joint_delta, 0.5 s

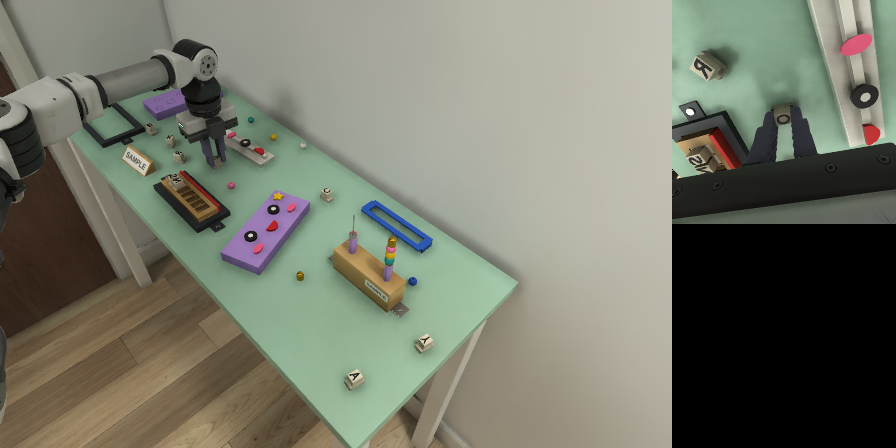R joints -49 91 99 59 84 84 -74, 862 222 24, 0 0 -100, 90 -43 0, 17. Torso joints 602. Base. Camera 251 -358 629, 64 30 -71, 43 -90 1

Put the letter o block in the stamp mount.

R470538485556489520467483
